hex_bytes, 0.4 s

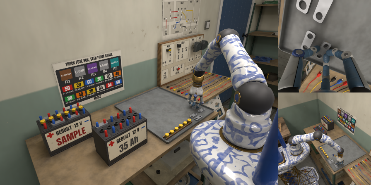R 363 637 1049, 0 100 0, -64 0 77, 15, tips 0 -22 147, 6 10 143, -7 10 143. Base. Camera 666, -2 45 90, 100 4 0

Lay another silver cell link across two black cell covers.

8978005E1800800800FFF8008008007E180D7F083280C7E4800800800
